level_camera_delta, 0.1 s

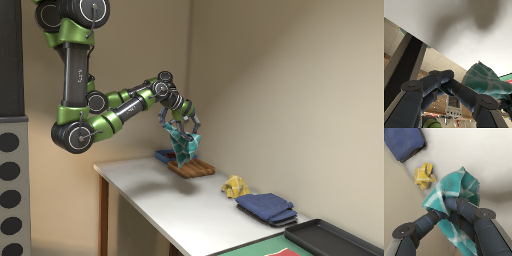R 15 304 1336, 31 90 31, -91 37 -17, 0, tips 0 -8 146, 12 4 148, -12 4 147. L -95 303 1508, -19 82 -54, 95 0 -33, 0, tips 0 1 145, 12 0 146, -12 -5 148. Base. Camera 1376, 1 20 98, 100 -6 0

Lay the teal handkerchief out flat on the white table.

R500500501500499500500t500519490i500483491m500486493 L500500501500500500500t500475483i500519490m500523487 B500500500
